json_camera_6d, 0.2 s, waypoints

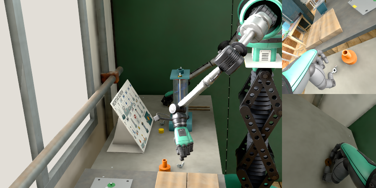R 198 89 2213, 5 95 32, -87 -12 47, 20, tips 17 23 106, 17 72 107, 6 43 74, -10 40 66, -21 39 60. L 177 289 1454, 5 95 32, -12 -32 94, 19, tips 17 -23 106, 17 -70 108, 7 -44 74, -10 -40 66, -22 -39 60. Base. Camera 795, -5 -95 -32
{"right": {"position": [0.198, 0.089, 2.213], "rotation": [-0.484, 0.302, -0.821, -0.874, -0.118, 0.472], "gripper": 0.020, "thumb": [0.017, 0.023, 0.106], "index": [0.017, 0.072, 0.107], "middle": [0.006, 0.043, 0.074], "ring": [-0.010, 0.040, 0.066], "little": [-0.021, 0.039, 0.060]}, "left": {"position": [0.177, 0.289, 1.454], "rotation": [-0.992, 0.083, -0.097, -0.118, -0.315, 0.942], "gripper": 0.019, "thumb": [0.017, -0.023, 0.106], "index": [0.017, -0.070, 0.108], "middle": [0.007, -0.044, 0.074], "ring": [-0.010, -0.040, 0.066], "little": [-0.022, -0.039, 0.060]}, "base": [0.000, 0.000, 0.000]}

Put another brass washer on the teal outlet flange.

{"right": {"position": [0.199, 0.091, 2.214], "rotation": [-0.484, 0.302, -0.822, -0.874, -0.118, 0.471], "gripper": 0.018, "thumb": [0.017, 0.025, 0.106], "index": [0.017, 0.069, 0.107], "middle": [0.006, 0.043, 0.074], "ring": [-0.011, 0.040, 0.066], "little": [-0.021, 0.038, 0.059]}, "left": {"position": [0.177, 0.289, 1.454], "rotation": [-0.992, 0.083, -0.097, -0.118, -0.316, 0.942], "gripper": 0.019, "thumb": [0.017, -0.023, 0.106], "index": [0.017, -0.070, 0.108], "middle": [0.007, -0.044, 0.074], "ring": [-0.010, -0.040, 0.066], "little": [-0.021, -0.039, 0.059]}, "base": [0.000, 0.000, 0.000]}
